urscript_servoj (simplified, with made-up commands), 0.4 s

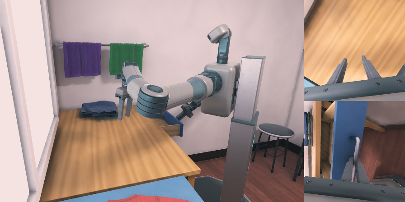R joints 32 77 -80 121 -155 6 -63, 455 -278 669, 50 62 -60, -38 -47 -80, 12. L joints 85 87 -70 131 92 -94 44, 426 456 948, 18 0 -98, 0 -100 0, 52. Torso joints 614. Base. Camera -229 1247 1335, 50 -82 -28, -85 -53 3
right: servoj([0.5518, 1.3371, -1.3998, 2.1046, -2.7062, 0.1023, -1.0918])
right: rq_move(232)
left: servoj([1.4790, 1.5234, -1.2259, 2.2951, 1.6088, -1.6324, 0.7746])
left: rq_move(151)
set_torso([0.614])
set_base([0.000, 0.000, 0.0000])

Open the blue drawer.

right: servoj([0.5299, 1.3711, -1.3971, 2.1028, -2.7064, 0.0750, -1.0901])
right: rq_move(254)
left: servoj([1.4797, 1.5224, -1.2253, 2.2964, 1.6091, -1.6337, 0.7766])
set_base([0.000, 0.000, 0.0005])
